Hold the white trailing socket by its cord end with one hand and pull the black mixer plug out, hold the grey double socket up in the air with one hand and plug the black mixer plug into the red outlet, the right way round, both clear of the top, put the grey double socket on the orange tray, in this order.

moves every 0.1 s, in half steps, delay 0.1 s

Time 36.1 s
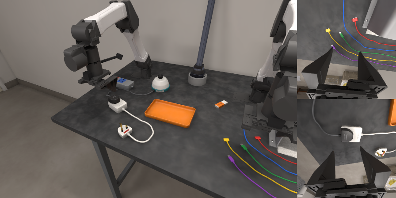C535 R450595410502600502587499451075 L579596340501600504587501451075

hold
R495500511500488500500
R489498527500470502500
R489498555502448502500
R492496583502430502500
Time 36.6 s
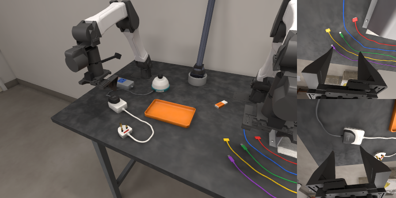C535 R449596415502600504595499469075 L579596340501600504587501451075

R496496601502418500500
R497500611502410500500
R499506615502406500500
R505514614502406500500
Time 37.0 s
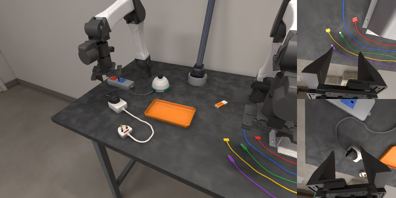C535 R449597439500600507593498536075 L579596340501600504587501451075

R513522609500408502500
R520530601499414506500
R521540588499426506500
R517546569499444506500
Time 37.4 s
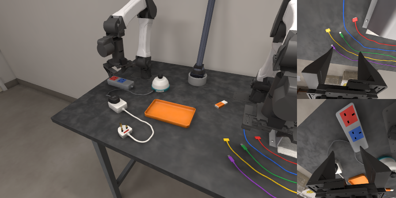C535 R453602456495600505564499577075 L579596340501600504587501451075

R510544543500464504500
R506534525500480504500
R501520514500490502500
R499510508500496502500
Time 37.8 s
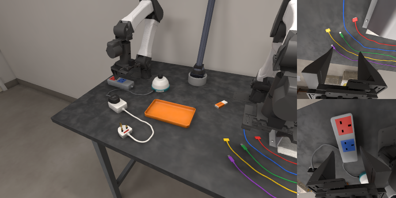C535 R455609462493600504550500587075 L579596340501600504587501451075

hold
hold
R498504502
R492516501502502504500
R486530501504504504500
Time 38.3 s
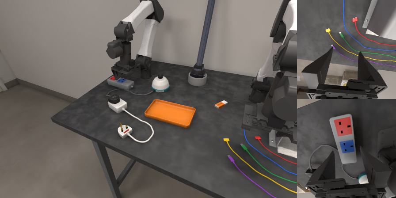C535 R454610462492600504550500587075 L579596340501600504587501451075

R486542503506504501500
R493548507
R497544508504502500500
R499534510504500500500
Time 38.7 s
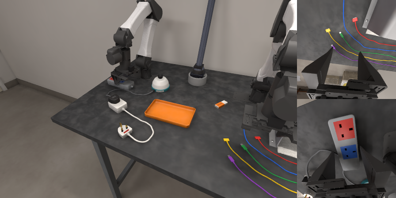C535 R453617463492599507551498586075 L579596340501600504587501451075

R499522508
hold
hold
R498504504502500500460
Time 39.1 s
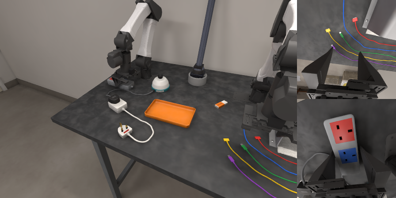C535 R453620463492599507551498586075 L579596340501600504587501451075

R498504504502500500460
R498504502502500500460
R498504502502500500490
R498504502502500500490
R498504502502500500490
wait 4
R500486504
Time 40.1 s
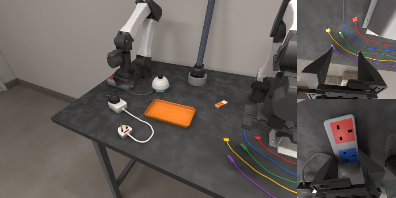C535 R453620463493599507551497586060 L579596340501600504587501451075

R500466504502500502500
R495444490499498506500
R487432469495494511500
R491436445495486511500
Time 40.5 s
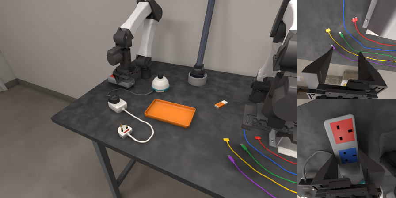C535 R453612462492599508550497587060 L579596340501600504587501451075

R499448426495480509500
R513460408495474509500
R526468399493470509500
R544470397493470509500
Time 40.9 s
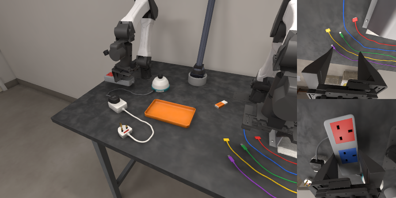C535 R456605446488599502534502594060 L579596340501600504587501451075

R556472396491472507500
R569478401490476505500
R580484408492480503500
R593488421494482501500
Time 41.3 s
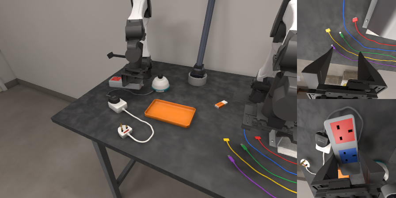C535 R470602428487599497516505599060 L579596340501600504587501451075

R604490434496486498500
R615490445496492498500
R620492456498498498500
R622500472500504496500
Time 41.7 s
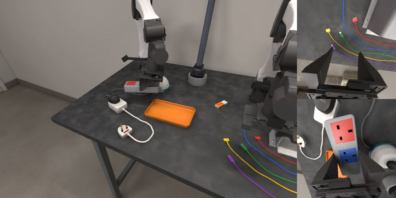C535 R492602417489599494509507599060 L579596340501600504587501451075

R625508486504512496500
R627514502508520497500
R626518514510528499500
R619526521510534499500
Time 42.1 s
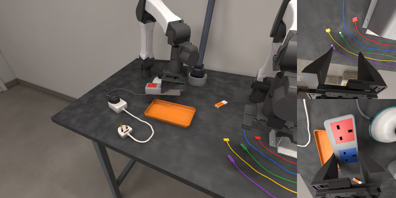C535 R516605416491600499522503597060 L579596340501600504587501451075

R605538522510536501500
R576552521510530503500
R548562518508522503500
R521558512504512504500
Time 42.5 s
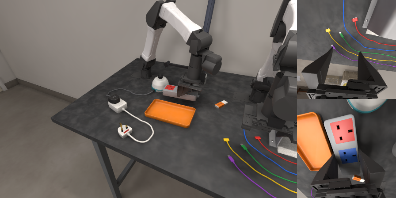C535 R533616420491599507543498590060 L579596340501600504587501451075

R505548508
R497534508504502504500
R497524508
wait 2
R495522511504500504515
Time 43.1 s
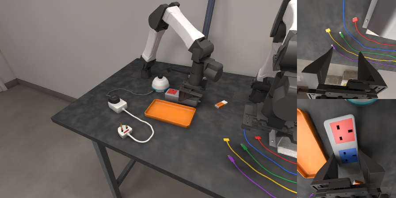C535 R533619420491599507543498590060 L579596340501600504587501451075

hold
hold
hold
R500510502 L496500500500502500500
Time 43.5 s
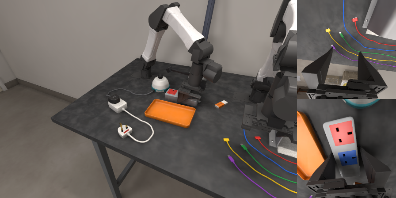C535 R532620421490599508543497590075 L579596340501600504587501451075

R504488502502500500500 L480504500500510504500
R506460501502498498500 L458510502499518508500
R499442494501498492500 L425516509499532510500
R489434485503498486500 L399518518499540512500
R470434477506500475500 L380522530499548514500
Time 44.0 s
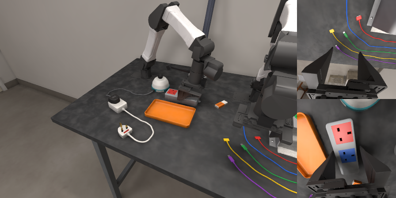C535 R531613421493599511542493590075 L567598342496600504577505436075

R449440467509504469500 L373522538500550518500
R425456467509508465500 L370522547498552520500
R409468469508510461500 L370522551498552520500
R397472474502512458500 L371522559498552520500
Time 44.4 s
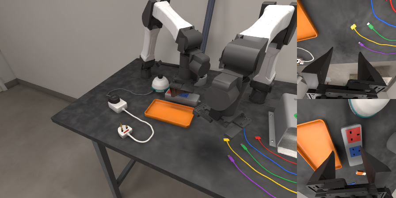C535 R520606415512598517543480588075 L547601350488599505554511417075

R392474480496514458500 L373520562498550522500
R386478487488516459500 L378520568498550524500
R385482493482516462500 L380518572499550526500
R381482499475518466500 L383520580499550528500
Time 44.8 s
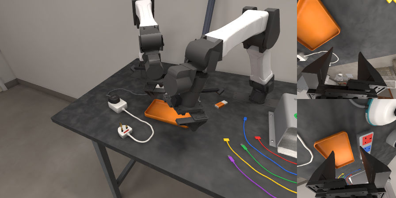C535 R498603409540591509546472584075 L524604363476597510522515404075

R380482504467520471500 L384518586497550528500
R379484514464520479500 L390514585497548528500
R376488522462522484500 L389508583499548530500
R376490530461524490500 L394504589499546532500
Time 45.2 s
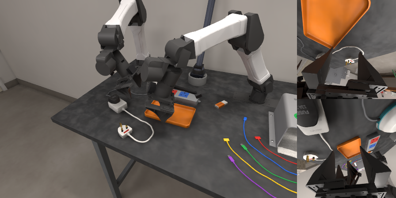C535 R473601410554583484553481583075 L503606379463591518487514402075

R379492536461526496500 L397504594499546534500
R401496536468524501500 L405506598499544532500
R426502529474522502500 L413508595499540530500
R462508518482516502500 L427514579498532522500
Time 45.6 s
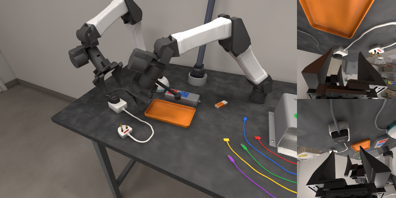C535 R450601417550574455568498573075 L484606398451581531454506411075

R489510507490508499500 L440520562500522516500
R504506500 L456522540499512508500
R508502495 L472522523
L483516512498502502500
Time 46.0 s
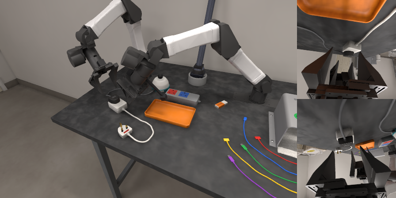C535 R448603418549572451570500571075 L476609406449579535447503416075

hold
hold
hold
R503506490496500504500
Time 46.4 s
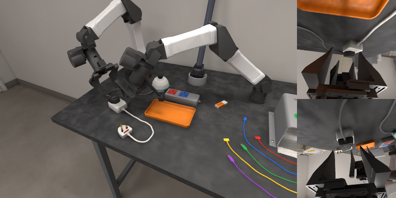C535 R448603418549572451570500571075 L475609407449578535446502416075

R504520483497500506500
R513536485500498504500
R519544486502498500479
R519542490504500498500
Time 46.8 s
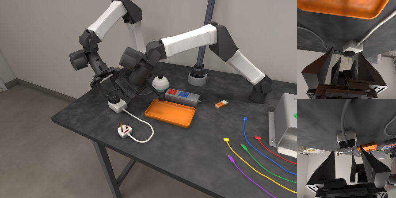C535 R451609414548573451570502572054 L475609407449578535446502416075

R515536492504500498500
R512534497
R508532499504500498500
R504524502504500498460
